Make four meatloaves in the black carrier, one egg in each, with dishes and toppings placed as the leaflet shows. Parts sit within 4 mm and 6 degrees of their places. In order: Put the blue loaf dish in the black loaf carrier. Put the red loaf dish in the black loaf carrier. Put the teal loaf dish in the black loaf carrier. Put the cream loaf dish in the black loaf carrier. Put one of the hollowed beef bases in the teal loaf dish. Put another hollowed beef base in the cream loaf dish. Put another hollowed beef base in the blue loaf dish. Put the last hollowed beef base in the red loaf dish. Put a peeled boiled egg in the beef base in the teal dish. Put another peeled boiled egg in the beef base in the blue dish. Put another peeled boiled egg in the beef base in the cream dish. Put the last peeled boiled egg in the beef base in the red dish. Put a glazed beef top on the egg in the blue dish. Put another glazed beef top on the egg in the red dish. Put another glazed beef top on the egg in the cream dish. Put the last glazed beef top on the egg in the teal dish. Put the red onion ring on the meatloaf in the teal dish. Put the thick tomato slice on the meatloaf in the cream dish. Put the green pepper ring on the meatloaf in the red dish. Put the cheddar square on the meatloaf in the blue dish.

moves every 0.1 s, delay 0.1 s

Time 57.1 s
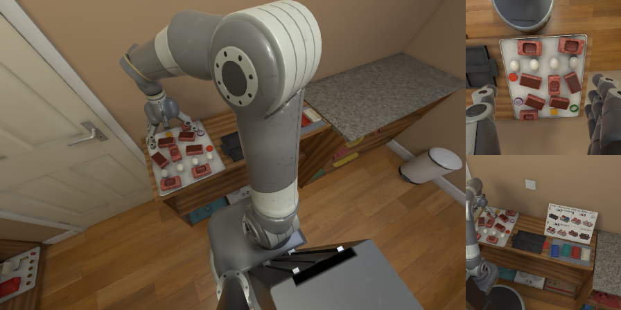C557 R439628360500600500406500466152t500408676i530590678m500590678r470590678e509525298

hold
B500500497
B500500490
B500500479
R501500501 B500500469
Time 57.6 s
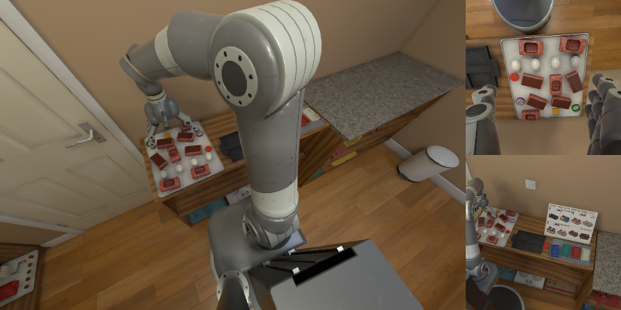C557 R439628360500600500406500466152t500408676i530590678m500590678r470590678e509526298

B500500459
B500500451
R501500501 B500500443
B500500436
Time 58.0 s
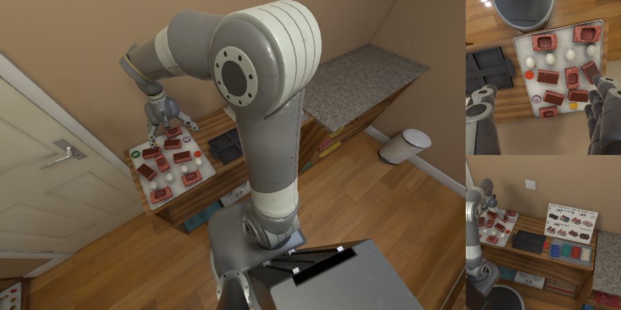C557 R439628360500600500406500466152t500408676i530590678m500590678r470590678e508526298

B500500431
B500500427
B500500424
B500500423
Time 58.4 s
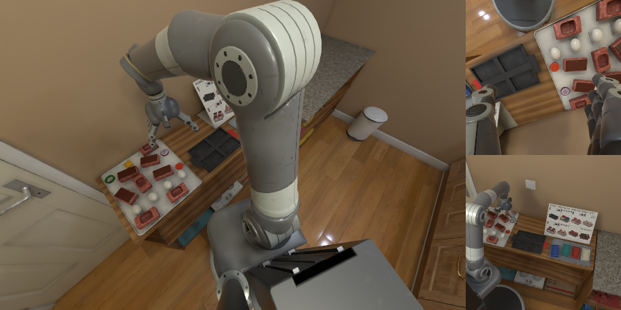C557 R440628360500600500406500466152t500408676i530590678m500590678r470590678e508526298

B500500423
B500500423
B500500426
B500500430
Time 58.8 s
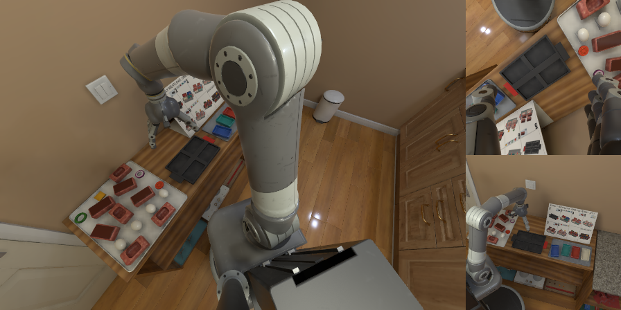C557 R440628360500600500406500466152t500408676i530590678m500590678r470590678e508526298

B500500436
B500500442
B500500449
B500500457
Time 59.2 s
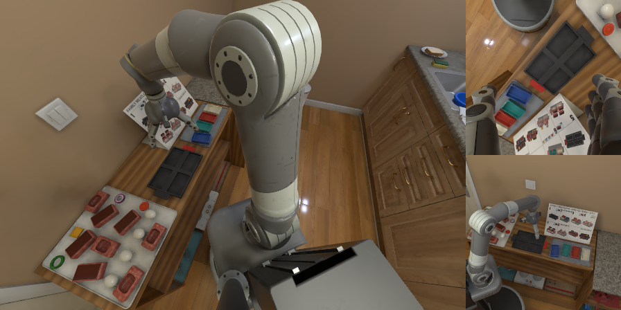C557 R440628360500600500406500466152t500408676i530590678m500590678r470590678e508526298

B500500467
B500500477
R499500499 B500500487
B502500498
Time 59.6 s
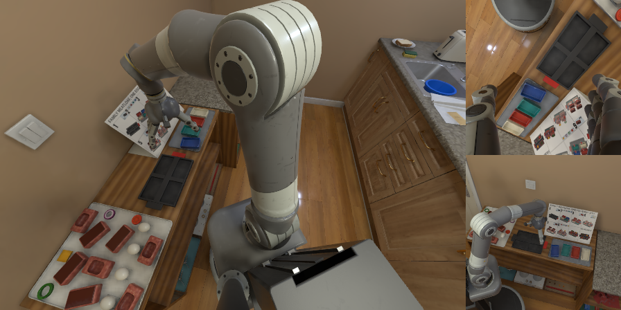C557 R440628360500600500406500466152t500408676i530590678m500590678r470590678e509526298

R499499499 B511500515
B525501534
R498501501 B537502549
B543502556
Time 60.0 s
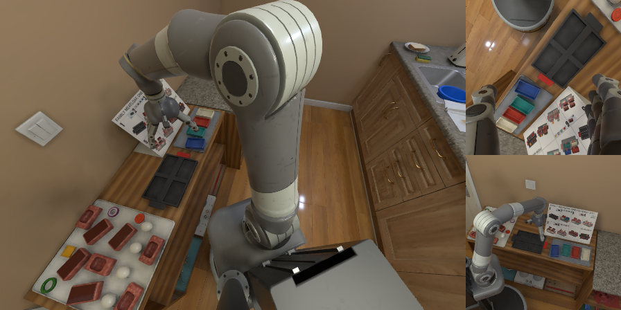C557 R439628360500600500406500466152t500408676i530590678m500590678r470590678e510525297

B543502556
B537502550
R500500499 B527501537
B514500518
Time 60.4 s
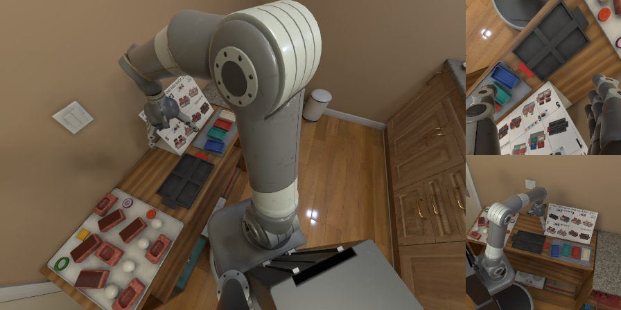C557 R439628359500600500406500466152t500408676i530590678m500590678r470590678e510525297

R502499499
R503499500
R501499500
hold
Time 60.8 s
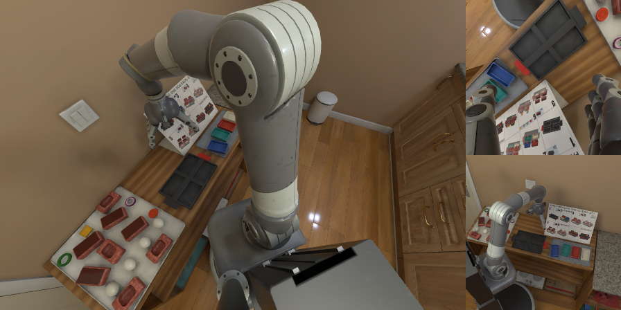C557 R439628360500600500406500466152t500408676i530590678m500590678r470590678e509526299

R500500500
hold
hold
hold
R505502504500502500500t500506500i500494500m500494500r500494500
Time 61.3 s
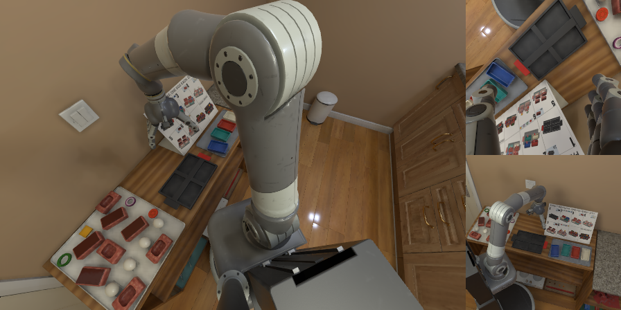C557 R439628360500600500406500466152t500408676i530590678m500590678r470590678e509525298

R511505508500505500500t500512500i500488500m500488500r500488500
R518509513500508500500i500489500m500489500r500489500
R523513517500510500500t500510499i500490499m500490499r500490499
R528517521500512500500t500508499i500496499m500496499r500496499
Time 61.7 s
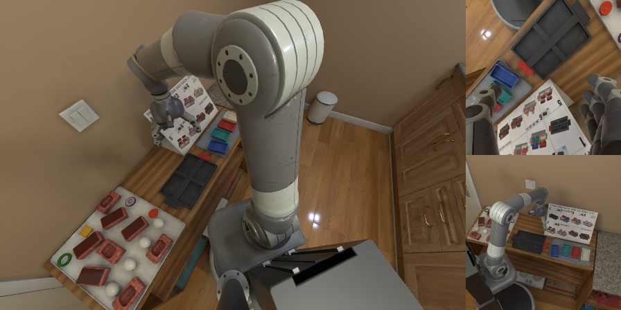C557 R444630363500600500404500473139t500418677i530579679m500579679r470579679e510526299

R532521525500514500500i500496500m500496500r500496500
R534526526500515500500t500497500
R535530526500515500500t500505502i500493501m500493501r500493501
R533533525501514500500t500502500i500498500m500498500r500498500
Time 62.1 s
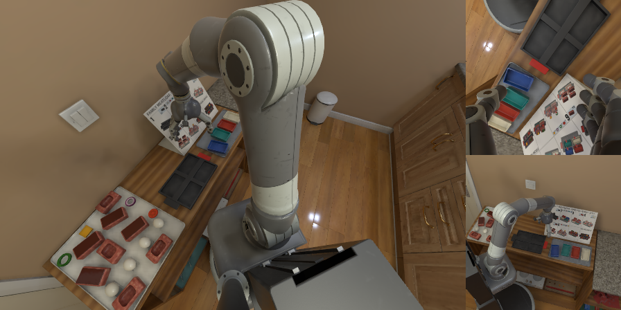C557 R458640374500600499400500494127t500424676i530574678m500574678r470574678e511527304

R531536523501513500500t500508501i500496500m500496500r500496500
R527539520501512500500t500500499i500502500m500502500r500502500
R523543517501510500500t500499499
R519544514501508500500
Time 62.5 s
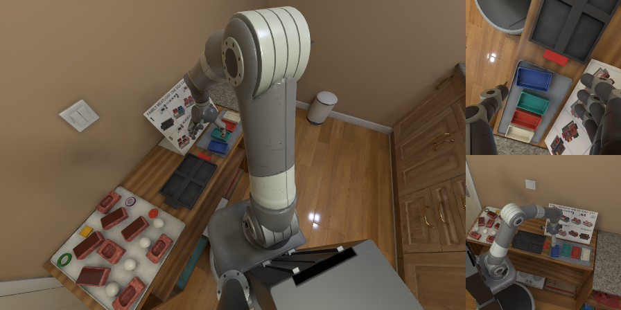C557 R471656384500600500401500515119t500428677i530570678m500570678r470570678e511530313

R513541510500506500500
R508536506501503500500
R504530503501502500500
R502522501
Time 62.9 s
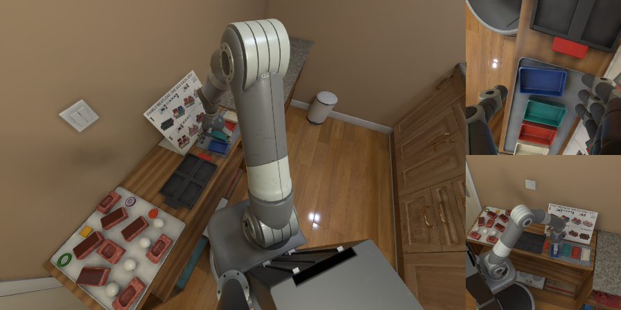C557 R478674389500600499403500524123t500426676i530572679m500572679r470572679e509537324

R500514500
R500507499
hold
R500500500
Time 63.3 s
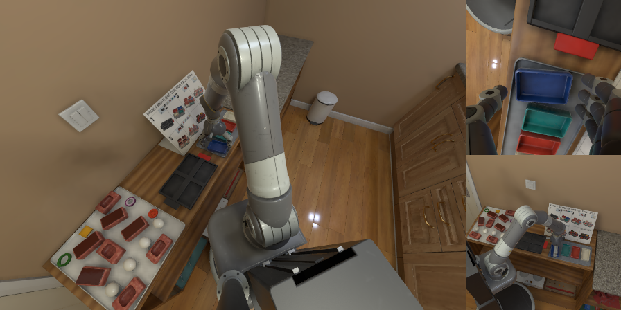C557 R478681389500600499403500525123t500426676i530572679m500572679r470572679e508540328

hold
hold
R501504502500502500500
R502508503500503500500
R501512502500502500500
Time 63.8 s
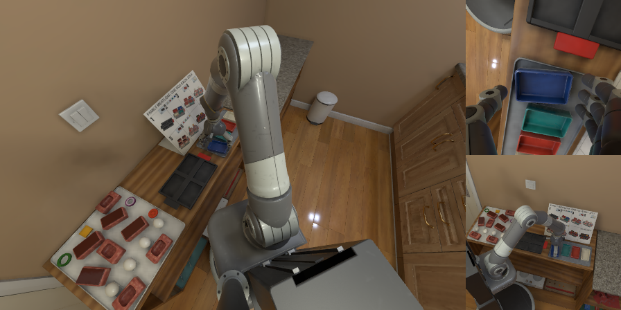C557 R479682390500600500404500527123t500426676i530572679m500572679r470572679e507540329

R500513500
R500510500
R501506500
R501503500
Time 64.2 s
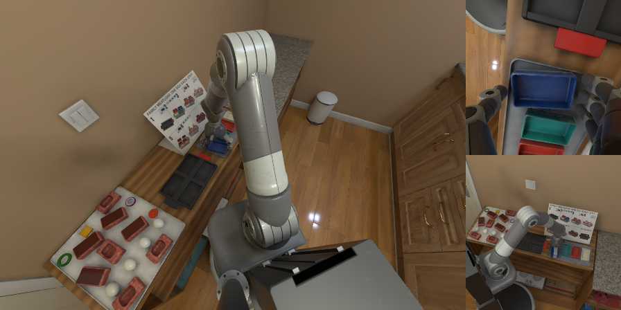C557 R479687390500600500404500528123t500426676i530572679m500572679r470572679e506543332

hold
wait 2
Rt500506500i500496500m500496500r500496500
hold
hold
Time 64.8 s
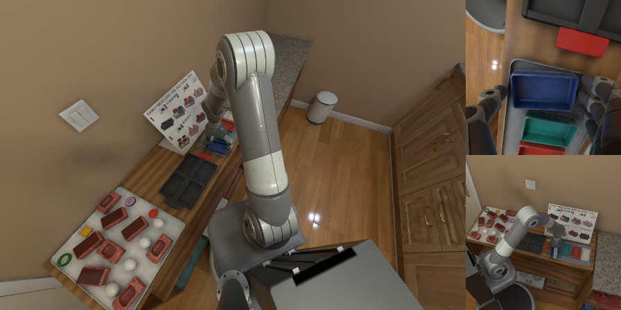C557 R479688390500600500404500528122t500426676i530572679m500572679r470572679e506543333

Ri500496500m500496500r500496500
hold
Rt500501500i500496500m500496500r500496500
Rt500502500i500496500m500496500r500496500
Rt500503500i500496500m500496500r500496500
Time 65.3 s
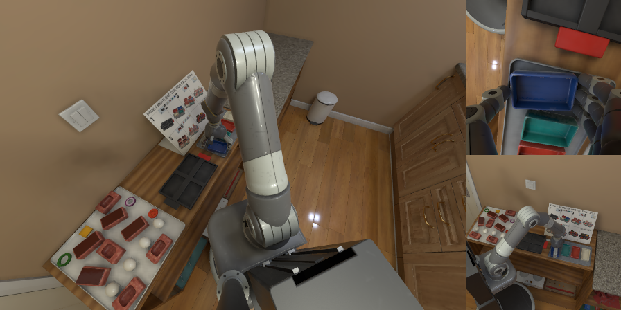C557 R479688390500600500404500528111t500431676i530566678m500566678r470566678e506543333

Rt500498500i500496500m500496500r500496500
Rt500501500i500500499m500500499r500500499
Rt500506501i500499500m500499500r500499500
Rt500511501i500498500m500498500r500498500
R500497500t500511501i500496501m500496501r500496501
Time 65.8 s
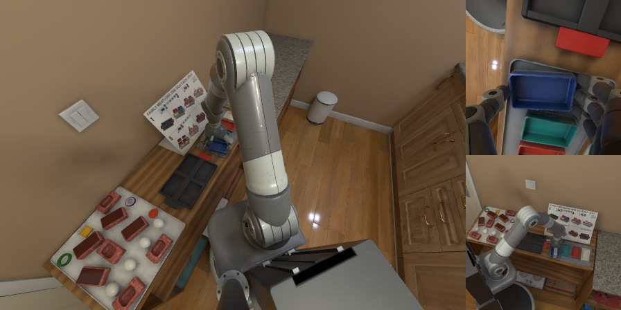C557 R479688390500600500404500528110t500431676i530564678m500564678r470564678e506543333

R499492500t500511501i500493501m500493501r500493501
R498486499500499501500
R497481497500496501500m500493500r500493500
R493480494500493500500t500511500i500494500r500494500
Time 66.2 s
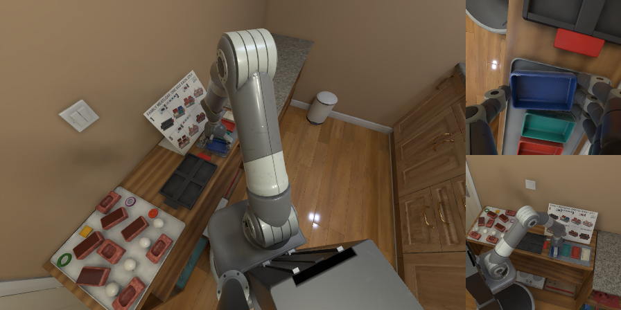C557 R479685390500600500404500527107t500433676i530564678m500564678r470564678e507542331

R489483492500489500500m500494500
R485486490500486500500
R485489489500485499500
R483491488500484500500
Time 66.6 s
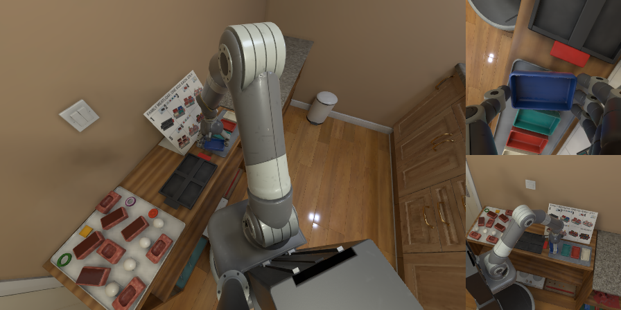C557 R474677386499600500401499512107t500433676i530564678m500563678r470563678e508538326

R483494488500483500500
R484495488500483500500
R484495487500484500500
R484496487500484500500
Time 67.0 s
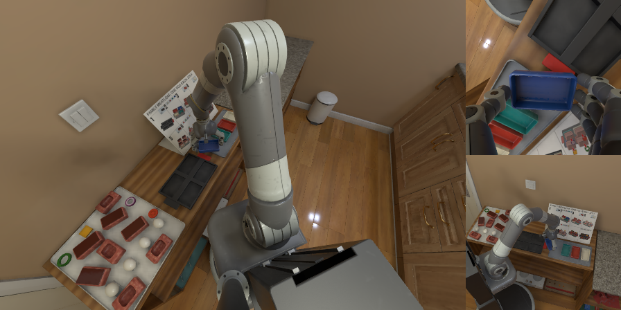C557 R467674381500600501401500486107t500433676i530564678m500563678r470563678e508536323

R483498488499483500500
R483499488499483500500
R483499488500484500500
R483499487500484500500
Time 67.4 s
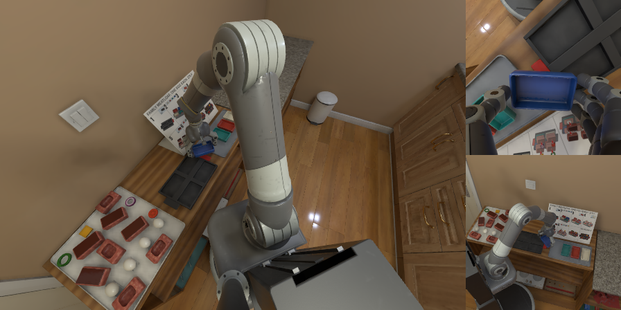C557 R459673375500600500408500460107t500433676i530564678m500563678r470563678e506536322

R483500488500483500500
R484502489500484500500
R484502488500484501500
R484503487500483501500
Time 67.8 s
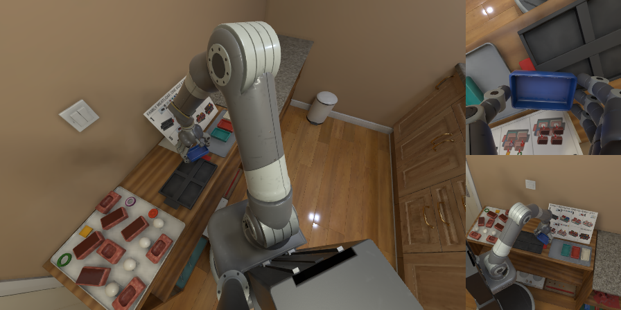C557 R452674370500600500421500438107t500433676i530564678m500563678r470563678e504536322

R483504487500483500500
R484506489500485500500
R485507489500486500500
R488508491500487500500
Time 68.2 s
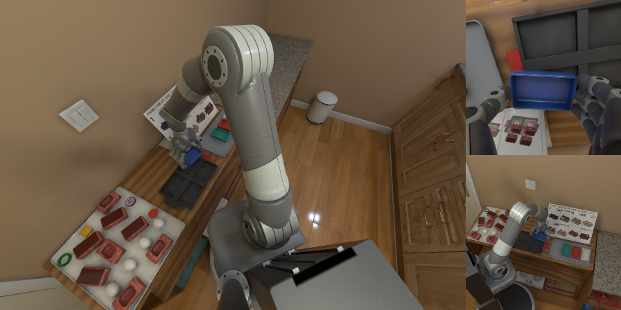C557 R444676365500600500440500420107t500433676i530564678m500563678r470563678e502538323

R490509492500490500500
R492510494500493500500
R495510496500495501500
R498508498500497501500
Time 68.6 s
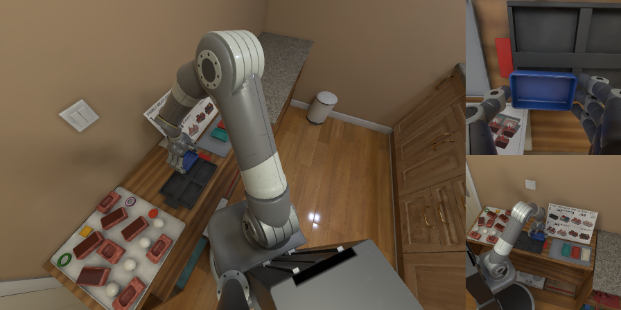C557 R439680361500600500453500412107t500433676i530564678m500563678r470563678e499540325

hold
hold
hold
hold
R501502500506500503500
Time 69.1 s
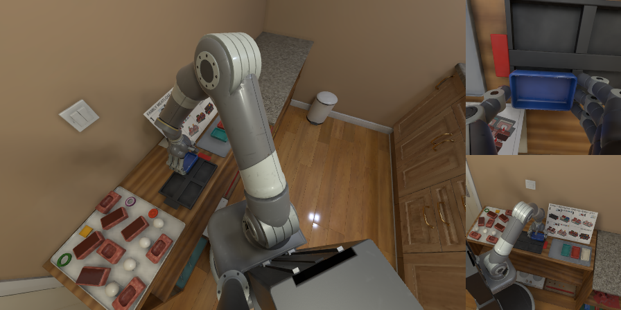C557 R439682361499600500456500410107t500433676i530564678m500563678r470563678e498541326

R502503500510500506500
R501503498507500504500
R501505499
R501504498
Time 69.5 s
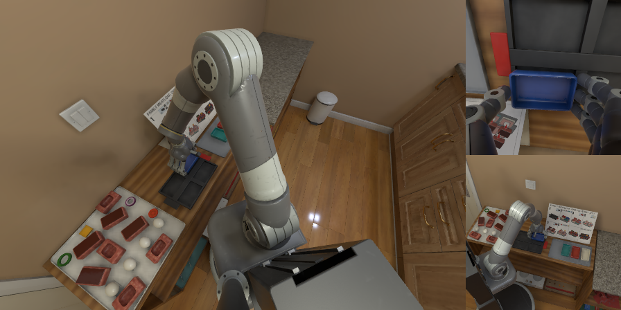C557 R439683361494599510455506411107t500433676i530564678m500563678r470563678e497539323

R503502496
R502502498498500499500
R499505501495500497500
R498507504494500496500
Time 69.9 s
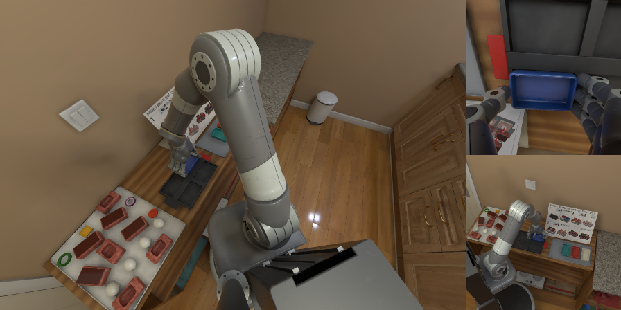C557 R439685360495599509455506411107t500433676i530564678m500563678r470563678e497539323

R498507504494500496500
R498504502496500498500
hold
R500500500500500500500
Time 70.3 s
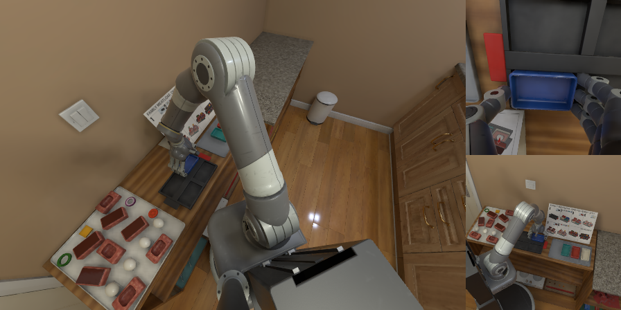C557 R439688361500600500456500410107t500433676i530563678m500563678r470563678e496544329

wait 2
Rt500508500i500496500m500496500r500496500
Rt500503500i500499500m500499500r500499500
Rt500499500i500501500m500501500r500501500
Rt500498500i500502500m500502500r500502500
Rt500497500i500504500m500504500r500504500
